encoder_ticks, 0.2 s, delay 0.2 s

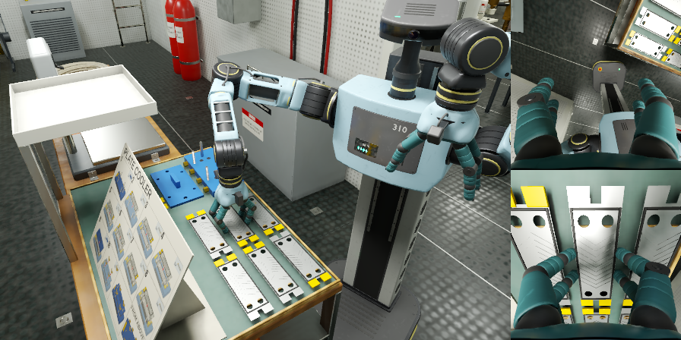R joints 116 61 -123 114 -82 76 69, 435 -260 30, 0 0 -100, -94 34 0, 51, tips 19 -33 130, 19 34 131, -19 33 131, -19 -34 131. L joints 156 39 -117 97 -40 104 -39, 372 175 341, 0 0 -100, 0 -100 0, 112, tips 19 66 131, 19 -66 131, -19 -66 131, -19 66 131. Torso joints 627. Base. Camera 969 270 710, -63 -53 -56, -63 77 -2
3371,2738,649,3345,1111,2913,2832,51,19,-33,130,19,34,131,-19,33,131,-19,-34,131,3825,2497,711,3152,1591,3230,1608,112,19,66,131,19,-66,131,-19,-66,131,-19,66,131,627,0,0,2048

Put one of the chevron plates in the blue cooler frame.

3466,2818,701,3370,1170,3049,2791,36,19,-23,129,19,17,128,-19,17,128,-19,-17,128,3826,2497,712,3153,1591,3230,1609,112,19,66,131,19,-66,131,-19,-66,131,-19,66,131,627,0,0,2048
